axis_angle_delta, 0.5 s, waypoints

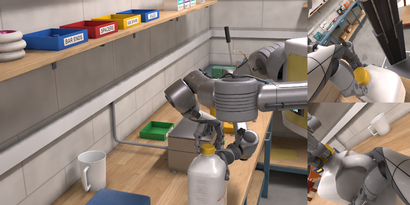R 321 -251 158, 66 69 -30, 68 -72 -14, 104, tips 8 -15 130, 25 119 132, 7 115 134, -11 118 129. L 325 -245 271, 0 0 -100, 99 12 0, 56, tips 13 -15 134, 25 -87 135, 7 -87 135, -11 -44 72. Camera 1002 866 853, -38 -87 -31, -91 41 -3

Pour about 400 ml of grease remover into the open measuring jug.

right position: 0.0 -0.1 -0.1; rotation: 0.95 0.14 -0.27 0.1; gripper: 10.0; thumb: -0.7 2.4 0.2; index: -0.2 -3.2 0.7; middle: 0.0 -1.3 0.1; ring: -0.1 -1.5 0.4
left position: 0.0 0.0 0.0; rotation: 0.59 -0.35 0.73 0.2; gripper: 2.7; thumb: 0.1 -0.3 0.0; index: 0.0 1.6 0.0; middle: 0.0 1.6 0.0; ring: 0.0 0.0 -0.1
